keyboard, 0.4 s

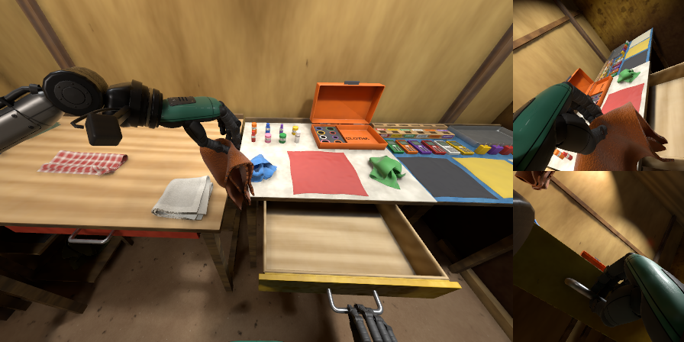R 234 539 81, 3 41 91, 1 -91 41, 6, tips 14 38 123, 20 59 124, 4 60 124, -13 59 121, -27 59 109. L -58 199 298, 38 90 19, -81 43 -41, 5, tips 15 -41 122, 19 -62 126, 3 -61 125, -13 -55 123, -28 -56 109. Base. Head 0 32. Camera 1261, 0 66 75, 100 0 0

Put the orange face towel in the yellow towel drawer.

R> r1 s1 x6 thumb 1 -8 6 index 0 4 4 middle 0 -1 1 ring 1 -1 1 little 0 -3 0 L> x5 B -1 0 0.0
